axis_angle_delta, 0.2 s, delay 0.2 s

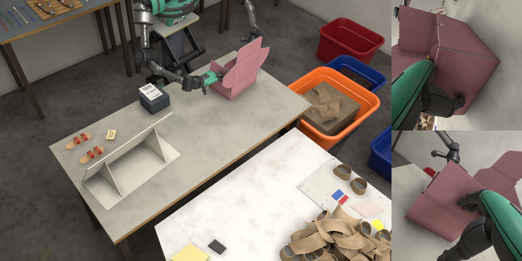R 497 -187 113, 1 45 -89, 1 89 45, 96, tips 15 -10 123, 20 103 125, 4 104 126, -13 105 122, -27 100 105. L 501 97 40, 54 -21 -82, 12 98 -18, 8, tips 16 -39 124, 21 -66 124, 5 -58 127, -12 -61 121, -27 -65 109. Base. Camera 1417 -1198 1341, -47 45 -76, 69 72 1

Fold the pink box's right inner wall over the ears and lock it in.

right position: -0.4 4.5 0.3; rotation: -0.99 0.05 0.11 5.0; gripper: 5.7; thumb: 0.0 2.4 0.1; index: 0.0 -2.2 0.1; middle: 0.0 -2.2 0.0; ring: 0.0 -2.1 0.0; little: 0.0 -1.4 0.5
left position: -0.1 -0.1 -1.1; rotation: 0.22 -0.96 -0.19 1.4; gripper: 0.0; thumb: 0.2 -1.8 -0.8; index: 0.0 0.0 0.0; middle: 0.0 1.1 -0.5; ring: 0.0 0.1 0.0; little: 0.0 0.0 0.0
base: 0.0 0.0 0.0
